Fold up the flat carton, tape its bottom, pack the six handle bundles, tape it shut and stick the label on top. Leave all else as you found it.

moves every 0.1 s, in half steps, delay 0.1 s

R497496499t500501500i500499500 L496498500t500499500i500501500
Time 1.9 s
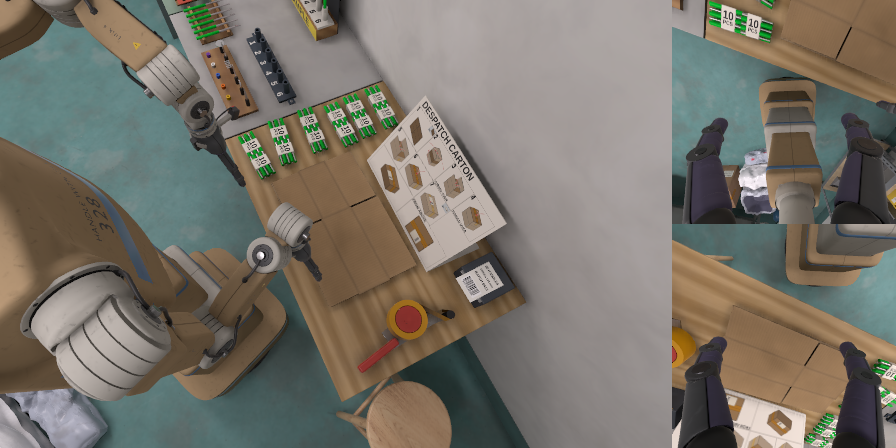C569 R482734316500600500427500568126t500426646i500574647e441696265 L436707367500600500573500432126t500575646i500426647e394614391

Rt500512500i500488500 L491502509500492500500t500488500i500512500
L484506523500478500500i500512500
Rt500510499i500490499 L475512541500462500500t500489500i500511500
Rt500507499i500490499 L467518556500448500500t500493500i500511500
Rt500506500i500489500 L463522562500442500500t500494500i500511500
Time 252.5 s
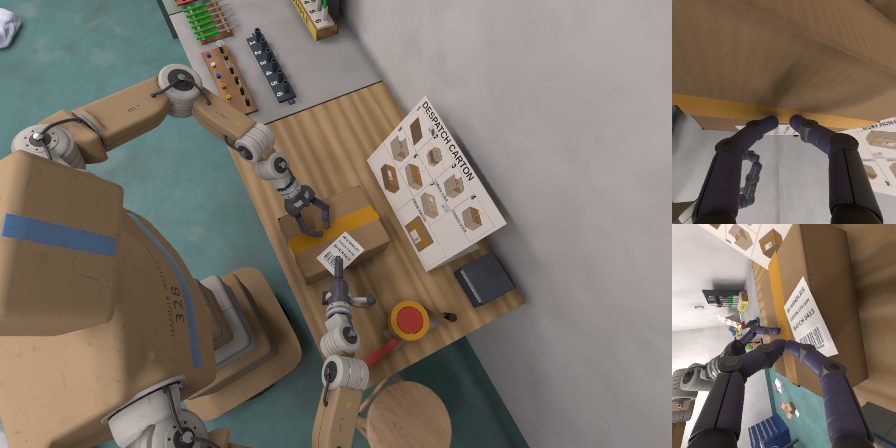C569 R508745316501547588499588453000t500494645i500507646e496703199 L498755343554572457564499577013t500516646i500486646e415681398

Li500499500
Lt500503501
R498498496t500492501i500506501 L497498499t500504500i500499499
R497500484t500485501i500514501 L497490499i500499500
R496502469 L496482497t500503500
R493508463 L491480486t500498499
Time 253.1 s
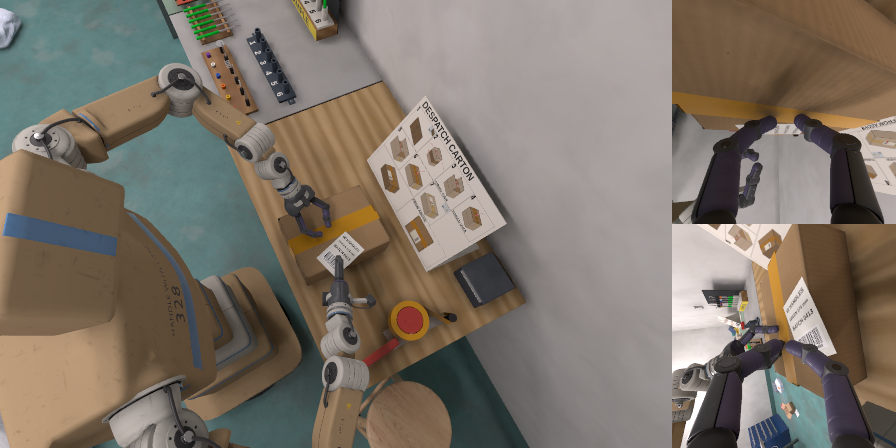C569 R508745314501547588499588453009t500486646i500512646e496703198 L498754343554572457564499577020t500521647i500484646e415681398

R493514468 L485486474t500496499
R494516474 L481492465t500496499
R494518478500502500500 L479496461499502503500
R494520478 L479496461
R492520479 L478496459
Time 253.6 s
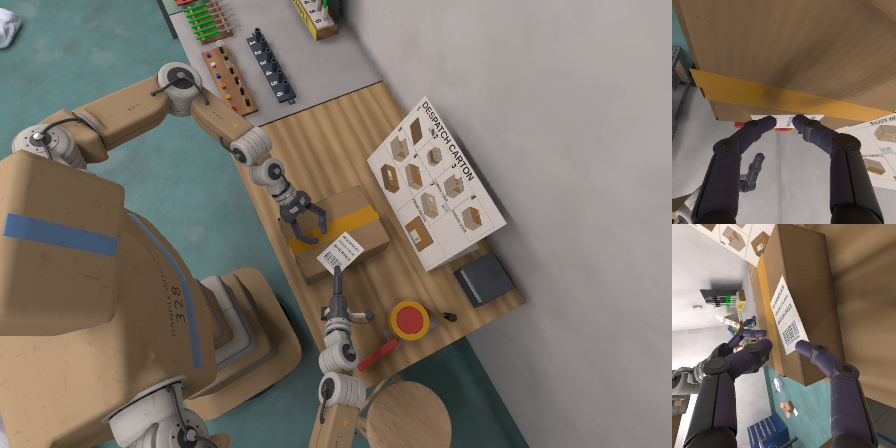C569 R507749306501547588499588453026t500479646i500521647e493702191 L495752336553573457564499577017t500518646i500484647e416681398

R495518480 L479496461
R495518485 L481498465
R496518502 L484506477
R498516519 L490512489501500502500
R498512528 L494514496
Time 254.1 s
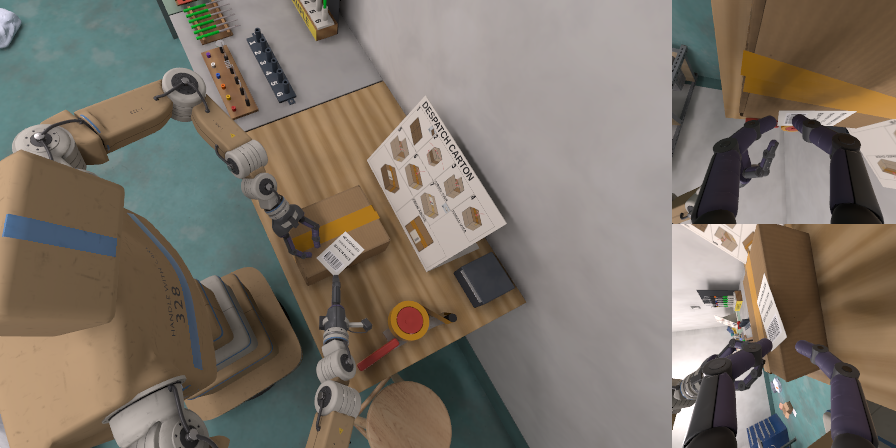C569 R507755303502547588499588453026t500479646i500521647e491703189 L491752326553573456564500577017t500517646i500484647e417683396

R497508530 L497514499
R499504530 L498514501
R499502525 L496512502
R497500517 L496514500
hold
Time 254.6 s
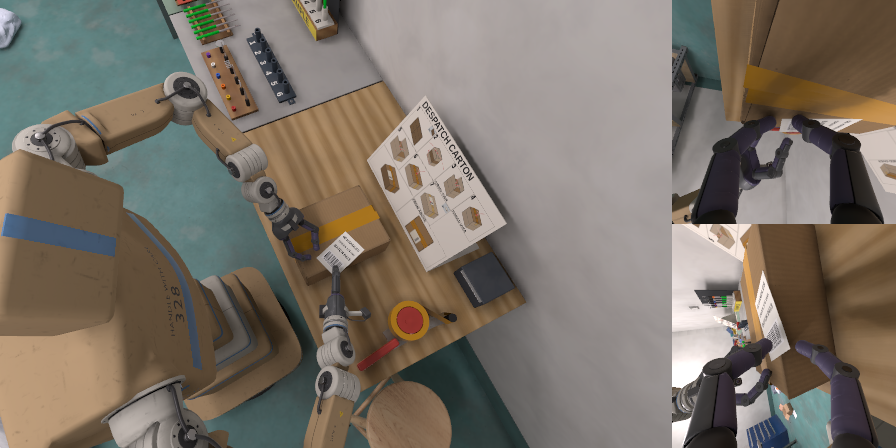C569 R507757310502547588499588453026t500479646i500521647e492707196 L490755326553573456564500577017t500517646i500483646e417684395

hold
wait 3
Rt500505500i500495500
hold
Rt500505500i500495500
Rt500505500i500495500 Lt500501501
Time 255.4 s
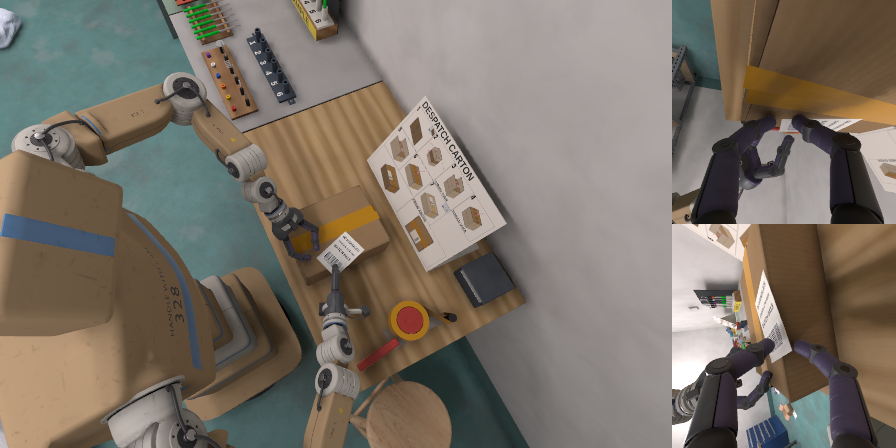C569 R506757311502547588499588453019t500482646i500518647e492708197 L491755326553572456564500577017t500517646i500483646e417685395

Rt500505500i500495500
Rt500505500i500495500
Rt500505500i500495500
Rt500505500i500495500
Rt500505500i500495500 Li500500501
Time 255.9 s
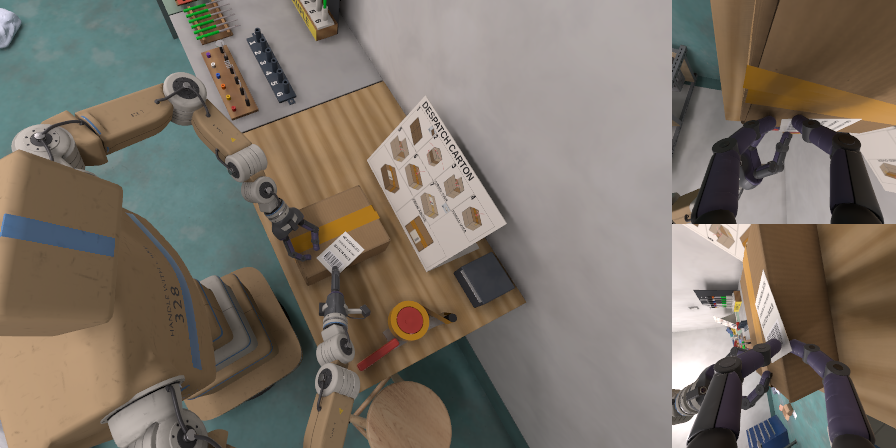C569 R506757311502547588499588453005t500490646i500511647e492708197 L491755326553573456564500577017t500517646i500483646e417685395

Rt500504500i500494500
Rt500507496i500488494
Rt500516490i500475485 Lt500501501
Rt500524484i500465475
Ri500467478
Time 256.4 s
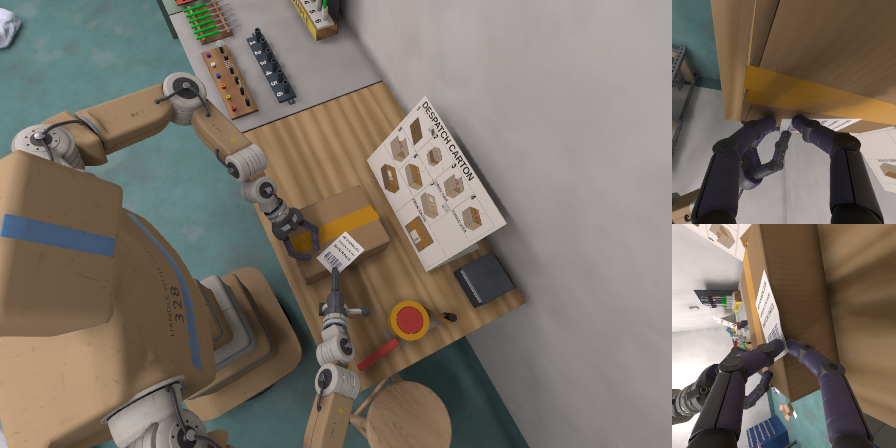C569 R506757311502547588499588453000t500493646i500507646e492708197 L490755326553573456564500577017t500517646i500483646e417685395

Rt500523486
Rt500522487
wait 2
R499496498 Lt500502502
R500490500
R501482502
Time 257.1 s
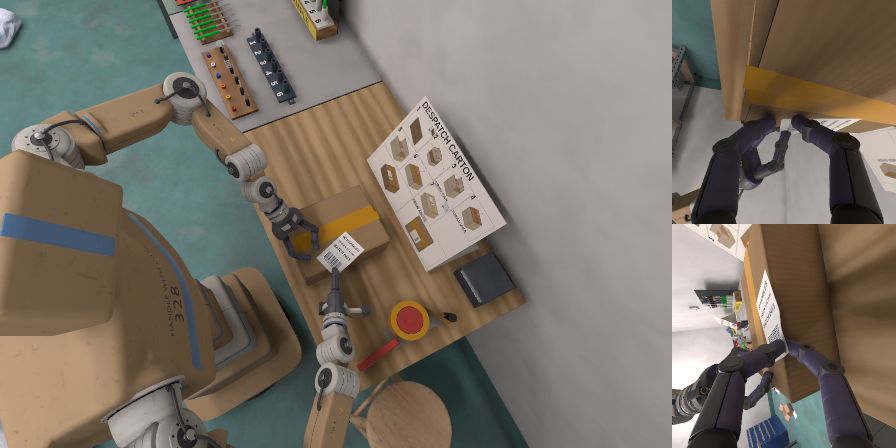C569 R506757311502547588499588453000t500495644i500506646e492708197 L490755326553572456564500577016t500516646i500483647e417685395

R501478502
R501478502 Lt500503501
R502476504
R502474504
R502474504 Lt500503501i500501501
